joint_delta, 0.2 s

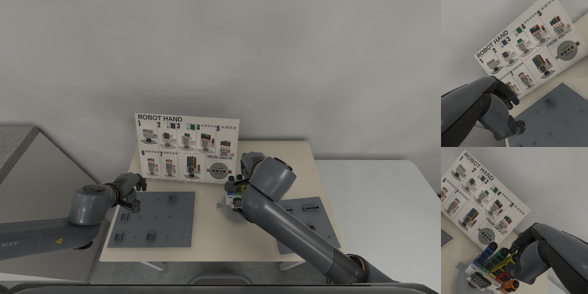R joints 0 30 -47 133 -9 -86 52, 421 -84 256, 2 1 -100, 100 5 2, 17, tips 16 31 123, 25 65 124, 6 64 123, -14 42 57. L joints 21 91 -80 131 -9 -42 103, 395 276 179, 0 -1 -100, -100 1 0, 33, tips 17 -22 123, 26 -71 125, 6 -71 125, -13 -41 67. Torso joints 853. Base. Head 0 53. Camera 123 1 800, 61 0 -79, 0 -100 0

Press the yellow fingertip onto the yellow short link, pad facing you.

R497501499490502508501485t503525491i499488496m500489496r500499500 L503499500499505499497500t500500500i500500500m500500500r500500499 B500500500
